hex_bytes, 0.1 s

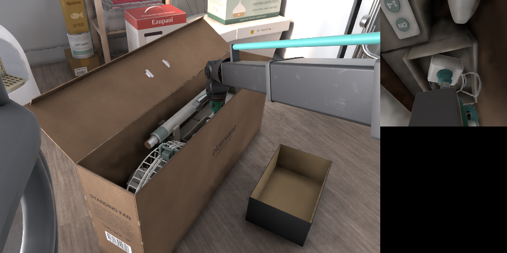R 87 590 847, 0 100 0, 85 0 -52, 0. Camera 839, 0 59 81, 100 0 0

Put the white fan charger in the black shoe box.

8017FF7397FD80080EFFF
